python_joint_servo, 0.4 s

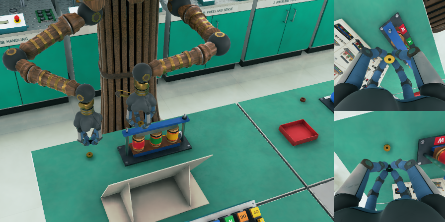R joints 67 79 -95 114 77 -89 7, 608 -353 147, 1 0 -100, 76 64 1, 19, tips 0 -19 178, 19 -1 178, 0 20 178, -19 0 178. L joints 11 92 -92 89 -89 87 -87, 658 -120 251, 1 -1 -100, -97 -25 -1, 25, tips 0 23 178, 23 0 178, 0 -22 178, -22 0 178. Torso joints 337. Base. Camera 1941 -467 1478, -71 26 -65, 30 95 6
right.servo_j([1.165, 1.371, -1.661, 1.984, 1.341, -1.562, 0.127])
right.gripper.move(0.019)
right.move_thumb(0.000, -0.019, 0.178)
right.move_index(0.019, -0.001, 0.178)
right.move_middle(0.000, 0.020, 0.178)
right.move_ring(-0.019, 0.000, 0.178)
left.servo_j([0.185, 1.611, -1.610, 1.560, -1.545, 1.516, -1.516])
left.gripper.move(0.025)
left.move_thumb(0.000, 0.023, 0.178)
left.move_index(0.023, 0.000, 0.178)
left.move_middle(0.000, -0.022, 0.178)
left.move_ring(-0.022, 0.000, 0.178)
torso.move(0.337)
base.move(0.000, 0.000, 0.000)

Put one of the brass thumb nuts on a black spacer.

right.servo_j([1.007, 1.426, -1.567, 2.016, 1.434, -1.632, 0.229])
right.gripper.move(0.004)
right.move_thumb(0.000, -0.017, 0.178)
right.move_index(0.016, -0.001, 0.177)
right.move_middle(0.000, 0.017, 0.177)
right.move_ring(-0.017, 0.000, 0.177)
left.servo_j([0.413, 1.625, -1.609, 1.797, -1.534, 1.514, -1.288])
left.gripper.move(0.010)
left.move_thumb(0.000, 0.013, 0.173)
left.move_index(0.007, 0.000, 0.170)
left.move_middle(-0.002, -0.007, 0.170)
left.move_ring(-0.007, 0.000, 0.170)
torso.move(0.336)
